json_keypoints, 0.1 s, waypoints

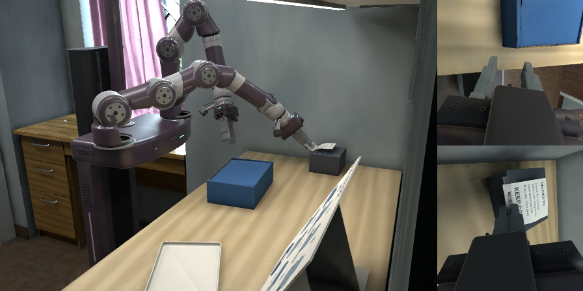R 561 303 94, 66 29 -70, 73 -2 68, 5. L 309 147 127, 35 -46 -82, -14 -89 43, 40. Base. Camera 870 -1135 535, -41 86 -30, 91 42 -2
{"right": {"points": [482.5, 268.4, 177.6, 552.1, 303.0, 85.3, 570.6, 302.4, 102.5]}, "left": {"points": [267.0, 201.4, 225.6, 304.7, 120.0, 140.5, 313.3, 173.3, 114.4]}, "base": [0.0, 0.0, 0.000]}

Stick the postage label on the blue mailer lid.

{"right": {"points": [480.1, 268.8, 186.3, 549.4, 302.8, 93.8, 564.4, 302.4, 107.1]}, "left": {"points": [265.8, 202.3, 225.2, 304.1, 120.6, 140.5, 312.7, 173.9, 114.3]}, "base": [0.6, 0.4, 0.000]}
